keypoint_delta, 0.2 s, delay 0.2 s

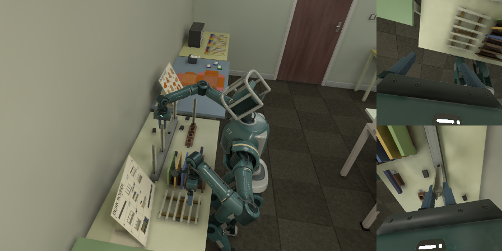R -122 1078 1472, 0 100 0, -99 0 16, 21. L 66 989 834, 0 100 0, 16 0 99, 110. Base. Camera 1342, 3 58 81, 100 -5 0

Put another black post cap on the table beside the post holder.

R500501500514500498486500502 L500500500
